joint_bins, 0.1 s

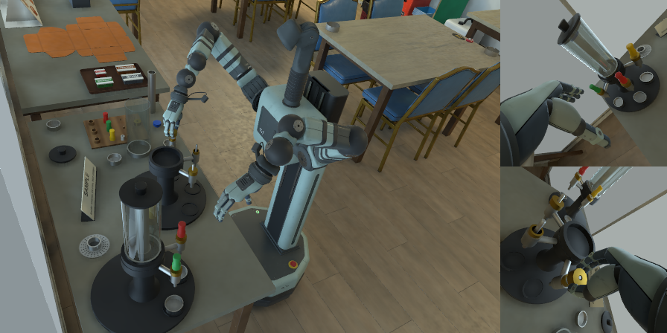R joints 143 45 59 119 49 -13 -51, 462 -134 986, 1 -4 -100, 76 65 -2, 27, tips 13 19 104, 20 59 105, 5 60 105, -8 36 47. L joints 169 41 27 79 64 -34 -58, 501 400 1140, 0 -1 -100, -100 -6 0, 81, tips 13 10 103, 18 -89 104, 3 -89 105, -11 -90 102. Torso joints 624. Base. Camera 918 996 1939, -45 -60 -66, -87 47 16

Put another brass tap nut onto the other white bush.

128 129 128 129 128 128 128 39 128 128 128 128 128 128 128 128 128 128 128 128 128 128 128 128 128 128 128 255 128 128 128 128 128 128 128 128 128 128 128 128 128 128 128 128
